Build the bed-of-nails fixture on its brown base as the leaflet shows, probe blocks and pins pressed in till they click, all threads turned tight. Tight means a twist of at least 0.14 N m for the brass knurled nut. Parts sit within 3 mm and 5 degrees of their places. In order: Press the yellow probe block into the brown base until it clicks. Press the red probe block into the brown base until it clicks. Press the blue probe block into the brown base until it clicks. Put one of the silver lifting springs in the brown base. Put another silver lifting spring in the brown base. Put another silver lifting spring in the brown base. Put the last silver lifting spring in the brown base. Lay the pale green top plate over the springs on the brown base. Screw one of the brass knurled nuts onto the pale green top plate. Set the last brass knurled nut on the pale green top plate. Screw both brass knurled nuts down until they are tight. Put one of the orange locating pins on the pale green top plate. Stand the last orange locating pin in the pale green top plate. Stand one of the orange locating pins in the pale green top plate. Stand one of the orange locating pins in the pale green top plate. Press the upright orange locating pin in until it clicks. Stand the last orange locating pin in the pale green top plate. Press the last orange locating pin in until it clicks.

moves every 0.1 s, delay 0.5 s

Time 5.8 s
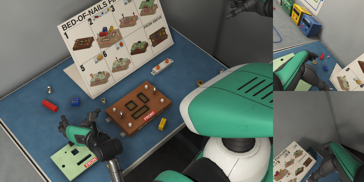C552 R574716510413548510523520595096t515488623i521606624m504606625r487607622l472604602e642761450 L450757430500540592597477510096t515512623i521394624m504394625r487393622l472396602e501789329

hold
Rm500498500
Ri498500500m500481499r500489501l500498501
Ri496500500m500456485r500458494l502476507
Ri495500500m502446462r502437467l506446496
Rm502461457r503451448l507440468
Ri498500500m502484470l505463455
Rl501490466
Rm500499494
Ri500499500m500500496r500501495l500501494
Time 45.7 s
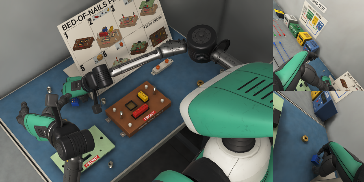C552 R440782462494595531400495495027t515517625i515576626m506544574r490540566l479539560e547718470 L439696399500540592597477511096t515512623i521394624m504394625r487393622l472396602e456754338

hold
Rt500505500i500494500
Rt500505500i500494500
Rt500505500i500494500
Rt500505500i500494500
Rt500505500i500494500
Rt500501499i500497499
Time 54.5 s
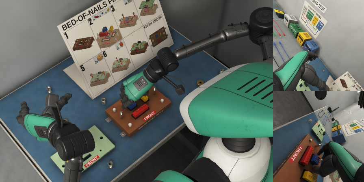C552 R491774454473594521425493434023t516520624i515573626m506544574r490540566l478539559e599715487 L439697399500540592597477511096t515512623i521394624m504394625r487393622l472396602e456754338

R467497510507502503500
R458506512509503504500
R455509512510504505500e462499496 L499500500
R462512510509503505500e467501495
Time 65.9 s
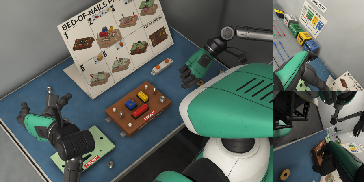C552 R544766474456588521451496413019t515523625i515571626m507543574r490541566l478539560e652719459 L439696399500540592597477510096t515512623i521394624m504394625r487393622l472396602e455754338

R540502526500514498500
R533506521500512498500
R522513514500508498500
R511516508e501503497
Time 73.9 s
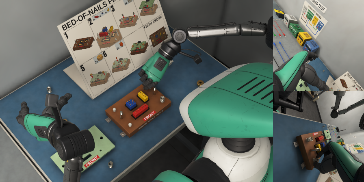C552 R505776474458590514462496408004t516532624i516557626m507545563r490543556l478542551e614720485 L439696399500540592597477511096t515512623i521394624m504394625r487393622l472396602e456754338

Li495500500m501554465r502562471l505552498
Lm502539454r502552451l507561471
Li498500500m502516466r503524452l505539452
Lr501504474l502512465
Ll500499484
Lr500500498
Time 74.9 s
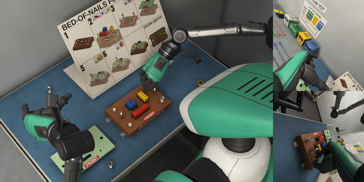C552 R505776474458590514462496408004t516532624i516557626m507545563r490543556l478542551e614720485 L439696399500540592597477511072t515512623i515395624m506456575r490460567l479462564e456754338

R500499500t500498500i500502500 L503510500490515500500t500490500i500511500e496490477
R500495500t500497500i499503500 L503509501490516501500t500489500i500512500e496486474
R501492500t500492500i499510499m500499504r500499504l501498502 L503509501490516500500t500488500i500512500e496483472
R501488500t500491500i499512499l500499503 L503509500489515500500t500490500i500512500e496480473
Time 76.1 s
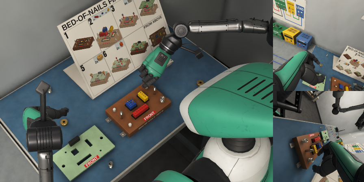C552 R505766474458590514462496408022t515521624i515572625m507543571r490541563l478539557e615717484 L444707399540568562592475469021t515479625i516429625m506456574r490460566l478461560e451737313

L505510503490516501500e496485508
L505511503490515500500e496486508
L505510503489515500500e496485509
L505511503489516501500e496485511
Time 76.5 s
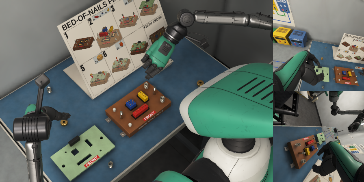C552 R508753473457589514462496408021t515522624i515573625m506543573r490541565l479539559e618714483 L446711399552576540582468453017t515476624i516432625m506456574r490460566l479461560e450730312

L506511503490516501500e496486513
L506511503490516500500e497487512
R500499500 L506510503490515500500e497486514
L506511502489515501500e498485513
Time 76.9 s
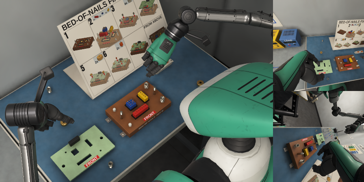C552 R509752473458590514462496408021t515522624i515573625m506543574r490540566l479539559e618714483 L448716399558580514570460441019t515477624i515430625m506456575r490460566l479461560e448723316

L506512502489516501500e499485513
L506511502490516500500e499484515
L507511503490516500500e499486516
L507512503489516501500e500486516
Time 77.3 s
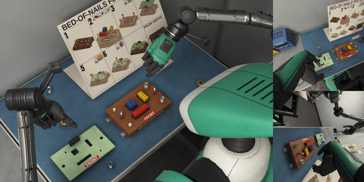C552 R509752473458590514462496408021t515522624i515573625m506543574r490540566l479539559e618714483 L451721400558580487554450433019t515477624i515430625m506456575r490460566l479461560e447717321

L507511503490516501500e501484516
L508511502491516501500e502484513
L508513501494517501500e502486509
L508512501498518501500e502487505
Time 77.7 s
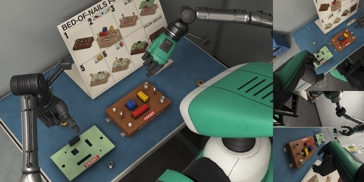C552 R509752473458590514462496408021t515522624i515573625m506543574r490540566l479539559e618714483 L453726399552576462538439431019t515477624i515430625m506456575r490460566l479461560e446711327

L508512500502518501500e502489498
L507511500506517501500e500495493
L508510499509517500500e500502489
L508511498510516500500e499509488
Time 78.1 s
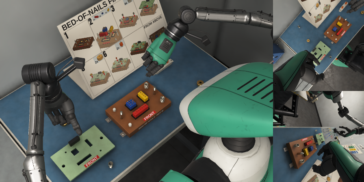C552 R509752473458590514462496408021t515522624i515573625m506543574r490540566l479539559e618714483 L456731400539570440522429433019t515477624i515430625m506456575r490460566l479461560e447705333

L507509499511516500500e499508486
L506510499511516500500e500507485
L506510498511515500500
L507508498511515500500
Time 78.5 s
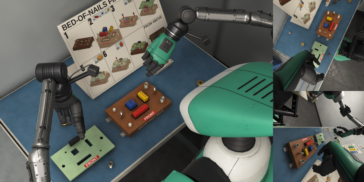C552 R509752473458590514462496408021t515522624i515573625m506543574r490540566l479539559e618714483 L458736400521573435504433426019t515477624i515430625m506456575r490460566l479461560e448703331

L507511498511516499500
L506510499511516500500
L506510498511515500500
L507510498511515500500
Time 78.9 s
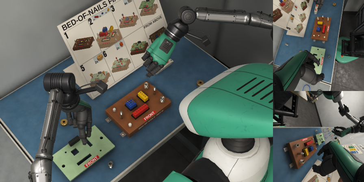C552 R509752473458590514462496408021t515522624i515573625m506543574r490540566l479539559e618714483 L461741400506582444485445418019t515477624i515430625m506456575r490460566l479461560e447706325

L506510498511516500500
L506510497510516500500
L506510497510516499500
L506510498511516499500
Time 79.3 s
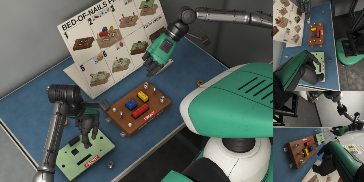C552 R509752473458590514462496408021t515522624i515573625m506543574r490540566l479539559e618714483 L463745399495590457465458416019t515477624i515430625m506456575r490460566l479461560e448710319

L506511498511515500500
L505511497511515500500
L505511497511516500500
L505511497511516500500
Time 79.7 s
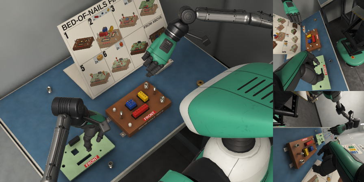C552 R509752473458590514462496408021t515522624i515573625m506543574r490540566l479539559e618714483 L465750399487596474446471421019t515477624i515430625m506456575r490460566l479461560e449713312

L505511498510516500500
L505511498510516500500
L505511498511516500500
L505511497511515500500
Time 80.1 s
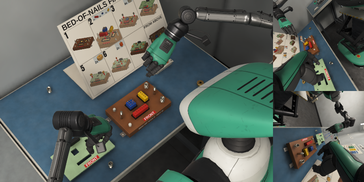C552 R509752473458590514462496408021t515522624i515573625m506543574r490540566l479539559e618714483 L468755399484598494428484432019t515477624i515430625m506456575r490460566l479461560e451717305

L505511497510515500500
L504511498510516500500
L504511498511516500500
L504512498511516500500
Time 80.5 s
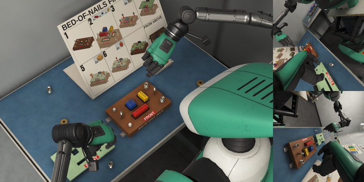C552 R509752473458590514462496408021t515522624i515573625m506543574r490540566l479539559e618714483 L470760399485598513414493450019t515477624i515430625m506456575r490460566l479461560e454719300

L503509498508512500500
L502504499504506500500
hold
hold
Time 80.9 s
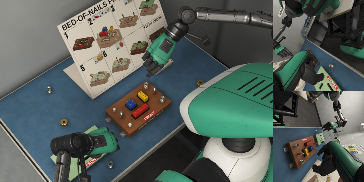C552 R509752473458590514462496408021t515522624i515573625m506543574r490540566l479539559e618714483 L472764399490594531404500470019t515477624i515430625m506456575r490460566l479461560e456721297

L500500500
L500506500500502500500
L501515499502504500500
L501519499503504500500
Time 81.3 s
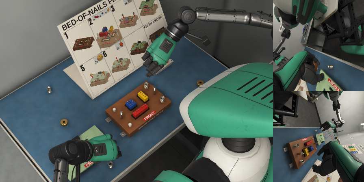C552 R509752473458590514462496408021t515522624i515573625m506543574r490540566l479539559e618714483 L474767398496591542401503484019t515477624i515430625m506456575r490460566l479461560e456722296

L500514499
L500508500
L501504500
hold
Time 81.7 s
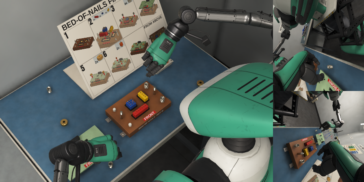C552 R509752473458590514462496408021t515522624i515573625m506543574r490540566l479539559e618714483 L474770398497590543401503487019t515477624i515430625m506456575r490460566l479461560e456722296

hold
hold
hold
hold
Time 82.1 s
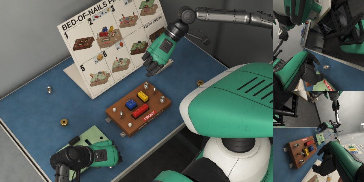C552 R509752473458590514462496408021t515522624i515573625m506543574r490540566l479539559e618714483 L474775398498590544401503489019t515477624i515430625m506456575r490460566l479461560e456723296

hold
L501505499500501500500
L503510498
L503512498
L502511499
L501509499
L501506500
L500503500
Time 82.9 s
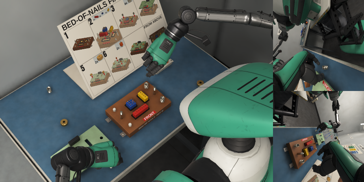C552 R509752473458590514462496408021t515522624i515573625m506543574r490540566l479539559e618714483 L475777398499590544401503490019t515477624i515430625m506456575r490460566l479461560e456724296

hold
hold
hold
Lt500494500i500504500
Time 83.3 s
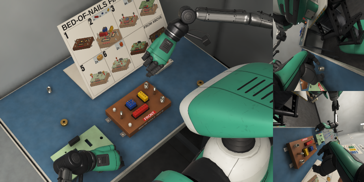C552 R509752473458590514462496408021t515522624i515573625m506543574r490540566l479539559e618714483 L475781398499590544401503490019t515477624i515430625m506456575r490460566l479461560e456725296

hold
Lt500494500i500504500
Lt500495500i500504500
Lt500496500i500504500
Lt500495500i500505500
Lt500495500i500505500
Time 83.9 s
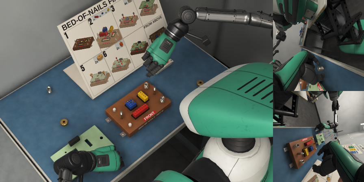C552 R509752473458590514462496408021t515522624i515573625m506543574r490540566l479539559e618714483 L475781398498590544401503490015t515474625i515432625m506456575r490460566l479461560e456725296

Lt500495500i500505500
Lt500498499i500502499
Lt501494498i501506498m500500498r500500499l500500499
Lt501490496i502510496m500500497r500500497l500500497
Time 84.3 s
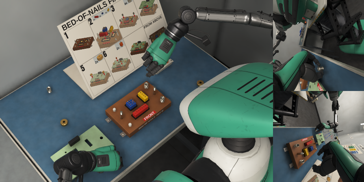C552 R509752473458590514462496408021t515522624i515573625m506543574r490540566l479539559e618714483 L475781398498590544401503490006t515468625i516436625m506456575r490460566l479461560e456725296

Lt501488496i502511496m500500497
Lm500500497r500500497l501500497
Li501510497m500500497r500500497
Lm500500497l501500498
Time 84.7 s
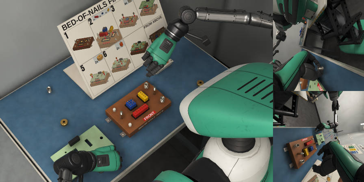C552 R509752473458590514462496408021t515522624i515573625m506543574r490540566l479539559e618714483 L475781398498590544401503490003t515466625i515439626m506456575r490460566l479461560e456725296

Lm500500497r500500497l500500498
hold
L501493501i502511497m500500497r500499497l500500498
L502481503
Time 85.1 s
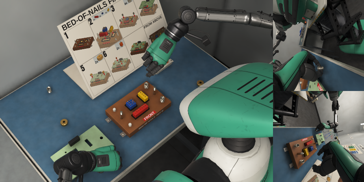C552 R509752473458590514462496408021t515522624i515573625m506543574r490540566l479539559e618714483 L475781398498590544401503490002t515465624i516440625m506456571r490460562l479460556e456725296

L506474513500498500500m500500497l500499498e495495507
L512474528500496500500e488496522
L518479541500495500500m500499498r499499499
L521485547500494500500
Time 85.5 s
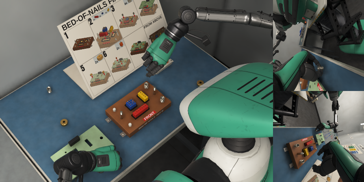C552 R509752473458590514462496408021t515522624i515573625m506543574r490540566l479539559e618714483 L475781398499590544401503490002t515465624i516439625m506456567r490460559l479460554e456725296

L522488549500493500500m500499499r500499499l500499499
L522488549501493500500
L519494542501494499500e492498542
L515504531501495500500r499498499
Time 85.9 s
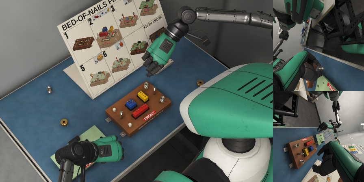C552 R509752473458590514462496408021t515522624i515573625m506543574r490540566l479539559e618714483 L479771406497590544401503486002t515465624i516439625m506456564r490459557l479459552e452723305

L509511518
L503511507501499500500
L500507501
L499504499
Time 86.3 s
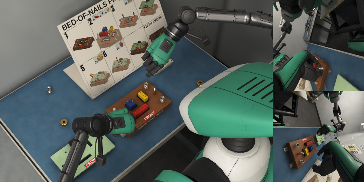C552 R509752473458590514462496408021t515522624i515573625m506543574r490540566l479539559e618714483 L488766426492590543403503477003t515465624i516439625m507455563r490458556l478458551e447724324

L500502499
hold
hold
hold
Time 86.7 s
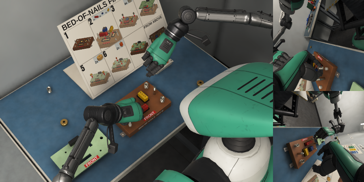C552 R509752473458590514462496408021t515522624i515573625m506543574r490540566l479539559e618714483 L491770433491590543404503473003t515465624i516439625m507455563r490457555l478458551e446725329

hold
hold
L500501500499500499500
L499502499498500499500t502489497
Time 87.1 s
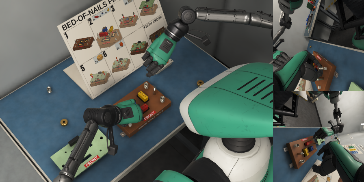C552 R509752473458590514462496408021t515522624i515573625m506543574r490540566l479539559e618714483 L491770433491590543404503473003t515465624i516439625m507455563r490457555l478458551e446726329

L499503499
L499504499
L500505500
L500505500
L500505500
L500504500
hold
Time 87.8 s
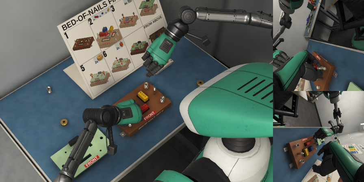C552 R509752473458590514462496408021t515522624i515573625m506543574r490540566l479539559e618714483 L490772432492591542404504473003t515465624i516439625m507455563r490457555l478458551e446726329

L500501500
hold
hold
Lt501492497i501508497
